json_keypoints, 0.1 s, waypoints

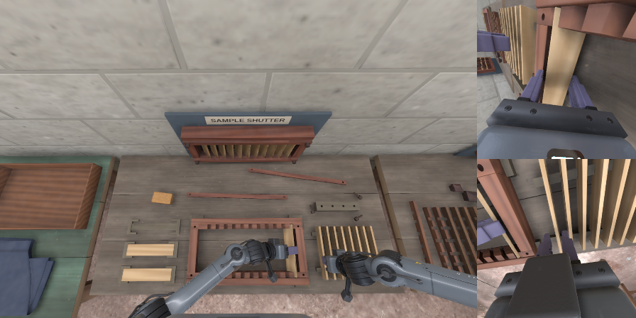R 119 -356 88, 0 0 -100, 0 -100 0, 23. L 154 -216 36, 0 -77 -64, 0 64 -77, 51. Base. Head 0 69. Camera 216 0 942, 36 0 -93, 0 -100 0
{"right": {"points": [119.5, -355.8, 208.5, 119.3, -334.7, 88.4, 119.4, -377.8, 88.6]}, "left": {"points": [153.8, -124.1, 112.6, 154.3, -193.4, 8.4, 154.4, -238.9, 62.8]}, "base": [0.0, 0.0, 0.000], "head": [-0.002, 1.200]}

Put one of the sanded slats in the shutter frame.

{"right": {"points": [119.2, -355.5, 208.9, 119.0, -334.3, 88.8, 119.1, -377.5, 89.0]}, "left": {"points": [152.6, -93.0, 137.8, 154.6, -162.1, 33.5, 154.0, -207.7, 87.8]}, "base": [0.4, -0.1, 0.000], "head": [0.005, 1.200]}
